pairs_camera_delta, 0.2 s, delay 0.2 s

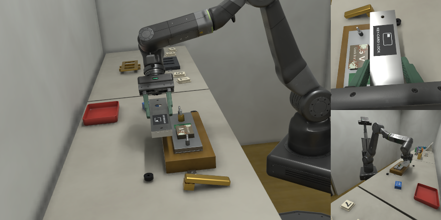R -19 9 1091, 12 94 -33, -99 11 -3, 58. Base. Camera 1394, -9 -92 -39

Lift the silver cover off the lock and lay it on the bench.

position x=-53 y=+70 z=+25 rotation rx=-0.1 ry=+0.1 rz=+0.4 grip=-10
